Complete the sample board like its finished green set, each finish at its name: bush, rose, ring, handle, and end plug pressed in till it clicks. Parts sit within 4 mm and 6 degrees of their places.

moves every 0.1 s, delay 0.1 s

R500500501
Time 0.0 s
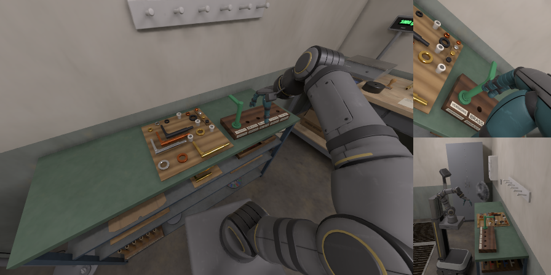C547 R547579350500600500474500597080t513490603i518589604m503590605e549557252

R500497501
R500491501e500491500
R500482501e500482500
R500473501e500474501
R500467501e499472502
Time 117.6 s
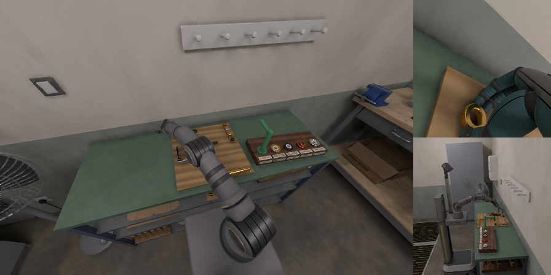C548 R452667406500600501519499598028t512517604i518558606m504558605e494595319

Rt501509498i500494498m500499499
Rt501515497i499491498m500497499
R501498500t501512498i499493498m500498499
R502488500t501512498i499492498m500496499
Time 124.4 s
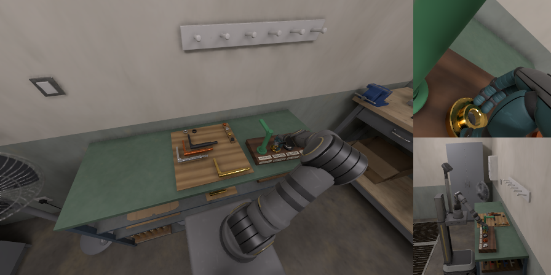C548 R600655374497600501519499598033t512515604i518561606m503561605e567564291

R495457509500499500500i500505500
R491450516500497500500
R488444522500496500500
R484442527499495500500
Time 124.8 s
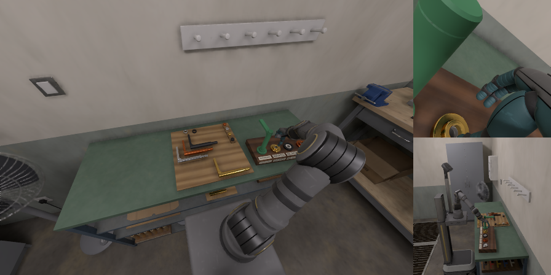C548 R599642376497600501518499598049t513509604i518570606m503570605e562560290

R480442529500495500500
R474446531500495499500
R466451532500495499500
R456460532500496500500
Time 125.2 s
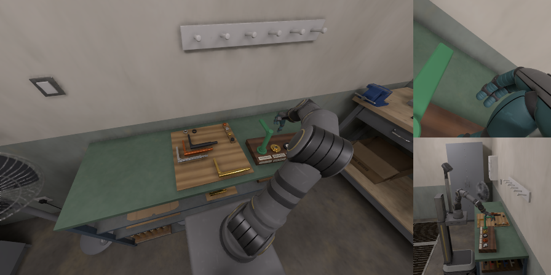C548 R593624385497600501512500599049t513508604i518570606m503570605e556558293

R449470531500496500500
R443480530500496500500
R439489528500496499500
R437498525500496499500
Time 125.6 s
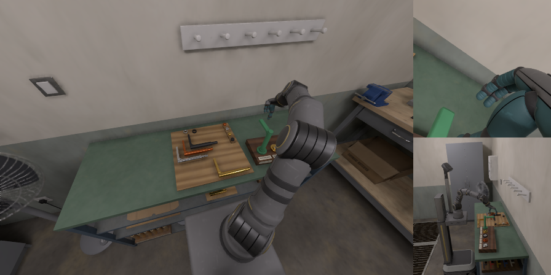C548 R578612396498600500507500600049t513508604i518570606m503570605e551558297

R436505523500496500500
R436513519500495500500
R437519517500495500500
R438525514501496500500
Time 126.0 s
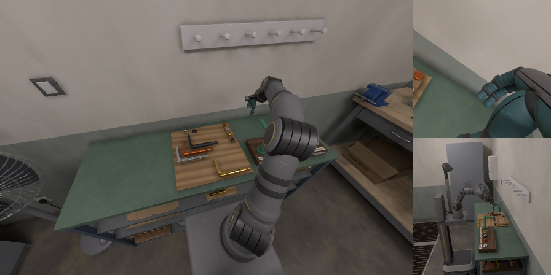C548 R557613404498600500502500600049t513508604i518570606m503570605e545558301

R439529512501496500500
R439530511500496500500
R439531511500496500500
R440531511500496499500
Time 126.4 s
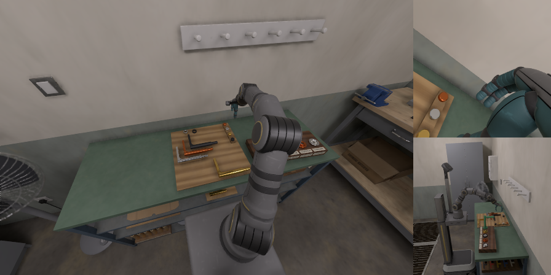C548 R536622408499600500498500600049t513508604i518570606m503570605e539560305

R440531511500496499500
R440531511500496500500
R440532510500496500500
R440532510501496500500
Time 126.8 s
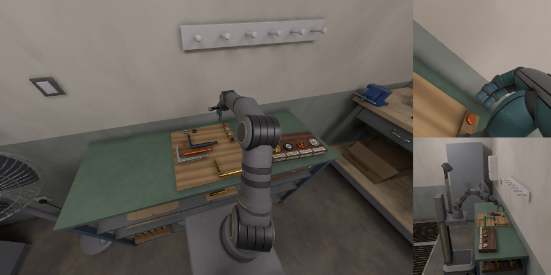C548 R516632412500600500493500600049t513508604i518570606m503570605e531564311

R440532510501496500500
R440531511501496500500
R441531511500496500500
R445533510500496500500
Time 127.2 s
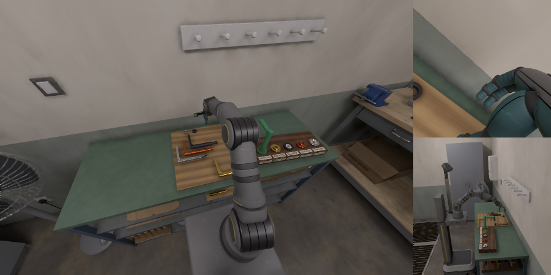C548 R496643415500600500489500599049t513508604i518570606m503570605e522571318

R453534508500496500500
R468532505
R482528503
R493518501
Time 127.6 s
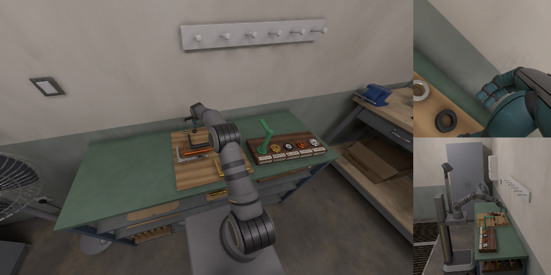C548 R480654418500600499484501599049t513508604i518570606m503570605e513582323

hold
R500502500501500500500
hold
hold
